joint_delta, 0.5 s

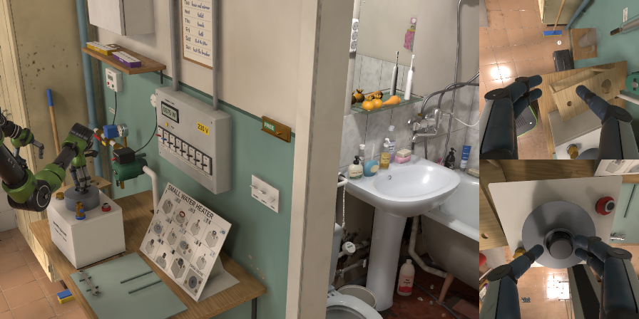R joints -29 24 85 30 -85 129, 550 96 285, 0 -3 -100, -12 -99 3, 47, tips 0 -33 145, 12 32 146, -12 32 147. L joints 34 3 110 38 -73 118, 536 443 297, 31 15 -94, 88 -43 22, 52, tips 0 35 146, 12 -34 147, -12 -34 146. Torso joints 841. Base. Camera -408 -1610 1207, 68 62 -40, 67 -74 1

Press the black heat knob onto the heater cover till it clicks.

R533418678485504517500t500500500i500500500m500500500 L500499502500500501501t500500500i500500500m500500500 B500500500
